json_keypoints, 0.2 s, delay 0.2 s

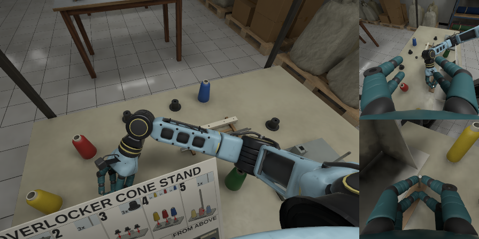R 341 106 85, -35 61 -71, 86 50 0, 2, tips 19 -8 131, 19 11 131, -19 4 131, -19 -6 130. L 408 183 438, 28 -82 -49, -95 -31 -3, 62, tips 19 39 131, 19 -39 131, -19 -39 131, -19 39 131. Base. Camera 125 -25 603, 59 -22 -78, -35 -94 0
{"right": {"points": [383.2, 32.8, 170.2, 331.1, 100.1, 85.0, 350.4, 111.4, 84.9], "thumb": [18.5, -7.7, 130.9], "index": [18.6, 11.0, 131.4], "middle": [-18.6, 4.4, 130.6], "ring": [-18.6, -6.5, 130.4]}, "left": {"points": [374.3, 282.0, 496.7, 369.6, 170.5, 436.4, 447.4, 195.9, 439.0], "thumb": [18.6, 38.8, 131.3], "index": [18.6, -39.3, 130.6], "middle": [-18.6, -39.3, 130.6], "ring": [-18.6, 39.3, 130.7]}, "base": [0.0, 0.0, 0.000]}

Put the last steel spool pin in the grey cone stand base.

{"right": {"points": [384.0, 25.1, 209.5, 334.0, 93.8, 124.2, 351.7, 103.7, 124.2], "thumb": [18.5, 3.1, 126.2], "index": [18.6, -6.6, 123.5], "middle": [-18.6, -10.5, 122.4], "ring": [-18.6, 7.7, 123.0]}, "left": {"points": [374.3, 282.1, 496.7, 369.4, 170.6, 436.4, 447.4, 196.1, 439.0], "thumb": [18.6, 38.9, 131.2], "index": [18.6, -40.0, 131.4], "middle": [-18.6, -40.0, 131.4], "ring": [-18.6, 40.0, 131.4]}}
